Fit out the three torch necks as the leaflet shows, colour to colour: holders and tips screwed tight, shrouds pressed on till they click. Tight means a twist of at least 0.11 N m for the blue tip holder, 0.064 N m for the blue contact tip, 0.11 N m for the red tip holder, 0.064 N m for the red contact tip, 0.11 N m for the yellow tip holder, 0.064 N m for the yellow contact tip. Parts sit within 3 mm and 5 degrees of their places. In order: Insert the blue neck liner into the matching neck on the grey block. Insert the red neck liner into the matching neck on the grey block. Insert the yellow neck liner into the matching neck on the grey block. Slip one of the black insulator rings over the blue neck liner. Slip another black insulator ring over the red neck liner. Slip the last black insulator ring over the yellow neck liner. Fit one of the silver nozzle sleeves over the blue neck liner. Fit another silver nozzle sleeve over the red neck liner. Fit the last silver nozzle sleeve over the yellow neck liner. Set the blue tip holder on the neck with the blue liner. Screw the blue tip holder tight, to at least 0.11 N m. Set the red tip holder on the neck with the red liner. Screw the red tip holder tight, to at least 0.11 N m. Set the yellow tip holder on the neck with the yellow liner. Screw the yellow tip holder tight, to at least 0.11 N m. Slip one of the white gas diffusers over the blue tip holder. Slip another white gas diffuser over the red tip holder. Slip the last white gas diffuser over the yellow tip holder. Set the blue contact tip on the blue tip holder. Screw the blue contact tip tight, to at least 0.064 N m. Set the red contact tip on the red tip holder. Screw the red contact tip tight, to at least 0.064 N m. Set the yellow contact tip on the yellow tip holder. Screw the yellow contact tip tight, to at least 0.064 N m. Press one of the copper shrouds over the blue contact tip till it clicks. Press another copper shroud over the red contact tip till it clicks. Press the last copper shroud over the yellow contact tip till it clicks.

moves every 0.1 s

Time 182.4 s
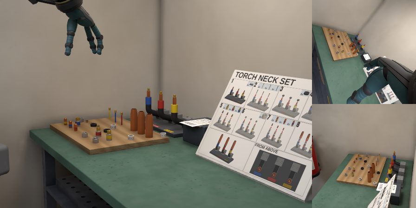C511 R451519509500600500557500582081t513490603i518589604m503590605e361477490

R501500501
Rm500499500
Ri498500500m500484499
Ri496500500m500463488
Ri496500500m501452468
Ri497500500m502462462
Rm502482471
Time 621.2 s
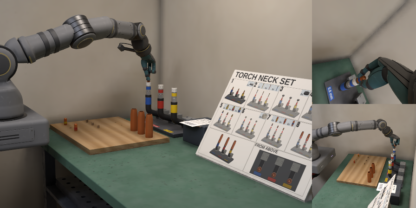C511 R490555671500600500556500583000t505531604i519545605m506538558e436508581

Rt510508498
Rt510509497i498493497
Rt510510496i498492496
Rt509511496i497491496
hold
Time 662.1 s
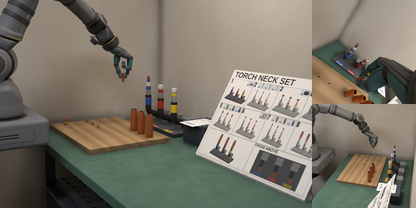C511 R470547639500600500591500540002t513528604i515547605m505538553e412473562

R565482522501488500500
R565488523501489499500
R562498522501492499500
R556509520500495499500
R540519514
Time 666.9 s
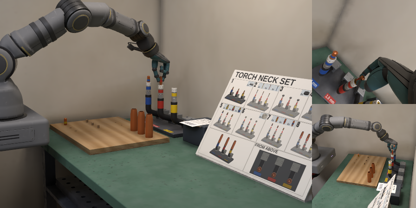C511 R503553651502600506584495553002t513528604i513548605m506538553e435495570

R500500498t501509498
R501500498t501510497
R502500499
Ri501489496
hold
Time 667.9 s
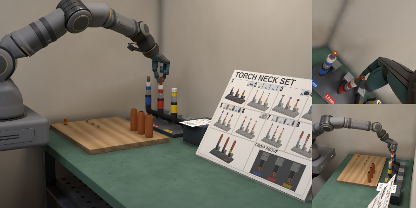C511 R503554651502600506585495553002t513528604i514547605m506538553e435496570

R500501499
hold
R500501499
R500501499
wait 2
Rt501505498i501495498m500500501
Rt500496500i500504500m500500502
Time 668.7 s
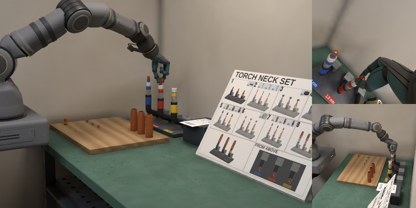C511 R503554651502600506584495553002t513528604i514548605m506538553e435495570

Rt499495500i501505500
Rt495497500i504503500m500500502
Rt492500500i508499500m500500502
Rt490504500i509496500
Rt493505500i506495500m500500502
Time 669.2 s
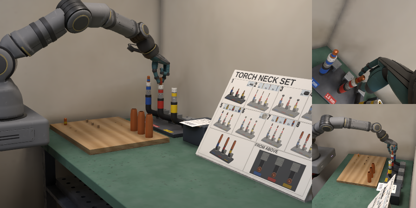C511 R503555651502600506584495553006t506525604i521550605m506538556e435495570

Rt500508500i501493499
Rt507510499i496489497
Rt510512498i494487496
Rt510507499i495492497m500500501
hold
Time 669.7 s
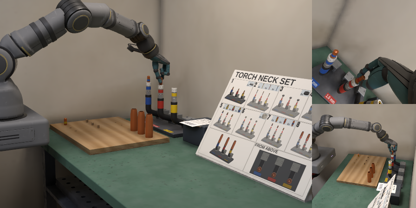C511 R503554651502600506584495553000t506531604i520544605m506538557e435495570

Rt510507498
Rt509509497
Ri497491496
Rt509511496i497490495
hold
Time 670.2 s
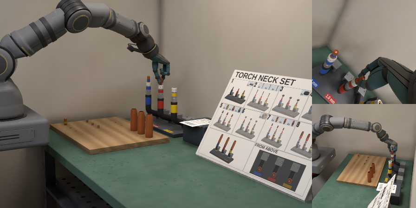C511 R503554651502600506584495553001t509529605i517546606m506538558e435495570

hold
hold
Rt502499499i498501500
R500499500t501496499i498504500
Rt501495500i498505500
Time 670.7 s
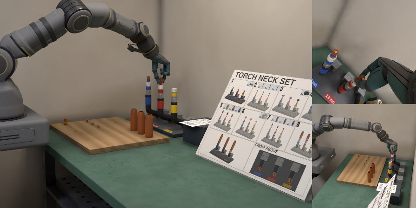C511 R503555651502600506584495553003t513527604i514548606m506538558e435496570

Rt498497500i502503500
Rt493500500i507500500
Rt490503500i510497500
Rt490505500i509495500
Rt496507500i503494499
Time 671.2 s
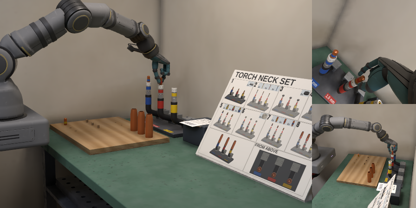C511 R503554651502600506584495553005t505526604i522549606m506538558e435496570

Rt504510499i498491498
Rt509512498i494488496
Rt511507499i495491497
hold
Rt510507498
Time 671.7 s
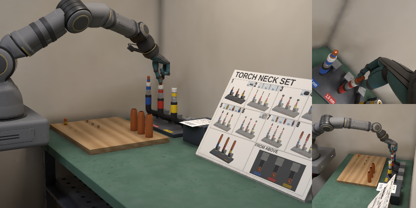C511 R503554651502600506584495553000t506531605i520544605m506538558e435496570

Ri497492496
Rt509509497i497491496
Rt510510496
Ri497490496
Rt509512496
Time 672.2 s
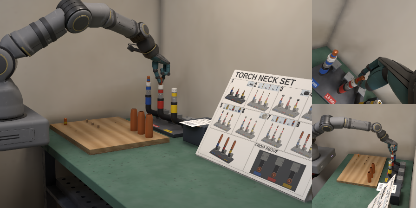C511 R503554651502600506584495553001t509529604i517546605m506538558e435496570

hold
Rt504500500i499501500
Rt502498500i499503500
Rt501496499i499505499
Rt499497499i501503499
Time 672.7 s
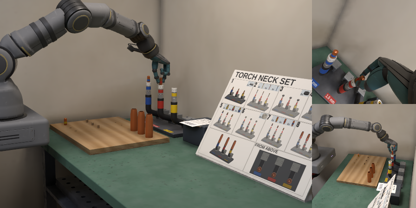C511 R503554651502600506584495553005t513526605i513550606m506538558e435496570

Rt495498500i505502500
Rt491501500i509499500
Rt490504500i510496500
Rt494506500i506494500
Rt501509499i500492499
